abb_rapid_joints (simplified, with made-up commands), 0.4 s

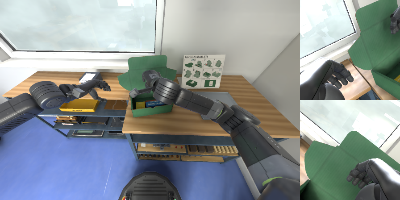R joints 71 22 -64 116 15 -81 62, 539 22 184, 46 17 -87, 84 23 49, 50, tips 15 14 125, 21 79 125, 4 79 125, -13 79 122, -28 82 109. L joints 60 74 -53 123 59 -42 48, 502 233 152, 26 -36 -90, -93 17 -33, 45, tips 15 -18 124, 21 -77 125, 4 -79 126, -13 -78 122, -27 -81 109. Torso joints 232. Base. Head 0 42. Camera 125 2 519, 68 0 -74, 0 -100 0
T_ROB_R: MoveAbsJ [70.9,21.9,-64.3,115.9,15.4,-81.1,62.1], v10, fine, tool0;
T_ROB_R: g_MoveTo 50.1;
T_ROB_R: Set_thumb [15.1,13.5,124.6];
T_ROB_R: Set_index [20.8,78.6,125.3];
T_ROB_R: Set_middle [3.9,78.6,125.1];
T_ROB_R: Set_ring [-12.6,78.8,121.8];
T_ROB_R: Set_little [-27.9,82.2,109.0];
T_ROB_L: MoveAbsJ [59.7,73.6,-53.0,122.7,59.0,-41.9,48.1], v10, fine, tool0;
T_ROB_L: g_MoveTo 45.3;
T_ROB_L: Set_thumb [15.2,-17.6,124.2];
T_ROB_L: Set_index [20.9,-76.8,125.3];
T_ROB_L: Set_middle [3.6,-79.1,125.5];
T_ROB_L: Set_ring [-12.6,-78.0,121.7];
T_ROB_L: Set_little [-27.2,-80.6,109.1];
Set_torso [232.2];
Set_base [0.0,0.0,0.0];
Set_head [0.1,41.7];

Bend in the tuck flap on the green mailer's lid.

T_ROB_R: MoveAbsJ [66.6,31.3,-61.3,123.1,3.2,-66.7,63.6], v150, fine, tool0;
T_ROB_R: g_MoveTo 39.0;
T_ROB_R: Set_thumb [15.1,24.6,123.6];
T_ROB_R: Set_index [20.8,72.2,125.3];
T_ROB_R: Set_middle [3.9,74.7,125.1];
T_ROB_R: Set_ring [-12.6,78.3,121.7];
T_ROB_R: Set_little [-27.9,80.3,109.2];
T_ROB_L: MoveAbsJ [56.1,70.7,-49.3,121.6,46.9,-45.6,70.9], v80, fine, tool0;
T_ROB_L: g_MoveTo 45.1;
T_ROB_L: Set_thumb [15.2,-16.6,124.2];
T_ROB_L: Set_index [20.9,-77.8,125.3];
T_ROB_L: Set_middle [3.6,-77.1,125.5];
T_ROB_L: Set_ring [-12.6,-77.6,121.6];
T_ROB_L: Set_little [-27.3,-80.2,109.2];
